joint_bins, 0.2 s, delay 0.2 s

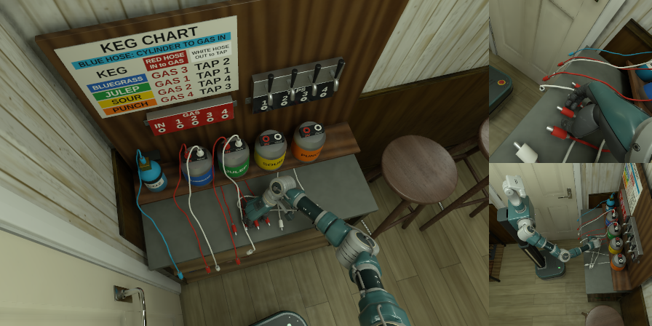R joints 40 24 -48 55 -96 72 102, 535 -99 781, -12 1 -99, 3 100 0, 26, tips 15 27 124, 24 67 125, 6 67 125, -10 40 66, -21 39 59. Torso joints 795. Base. Camera 237 80 2057, 39 -16 -91, -39 -92 0

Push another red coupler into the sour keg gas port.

128 126 128 124 128 127 125 68 128 128 128 128 128 128 128 128 128 128 128 128 128 128 128 128 128 128 128
